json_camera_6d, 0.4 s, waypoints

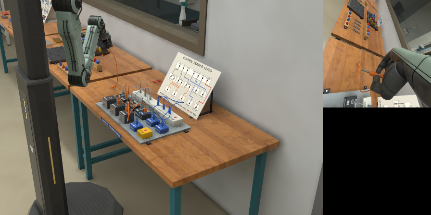R -335 -324 2426, 23 87 44, -3 -44 90, 0, tips 24 41 129, 24 68 132, 8 54 75, -14 52 67. Base. Camera 1078, 1 -90 -44
{"arm": {"position": [-0.335, -0.324, 2.426], "rotation": [-0.972, 0.224, 0.077, -0.030, -0.441, 0.897], "gripper": 0.000, "thumb": [0.024, 0.041, 0.129], "index": [0.024, 0.068, 0.132], "middle": [0.008, 0.054, 0.075], "ring": [-0.014, 0.052, 0.067]}, "base": [0.000, 0.000, 0.000]}

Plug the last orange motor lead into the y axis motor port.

{"arm": {"position": [-0.322, -0.285, 2.388], "rotation": [-0.862, 0.466, 0.198, -0.029, -0.436, 0.899], "gripper": 0.000, "thumb": [0.026, 0.057, 0.120], "index": [0.027, 0.054, 0.124], "middle": [0.008, 0.054, 0.075], "ring": [-0.014, 0.052, 0.067]}, "base": [0.000, 0.000, 0.000]}
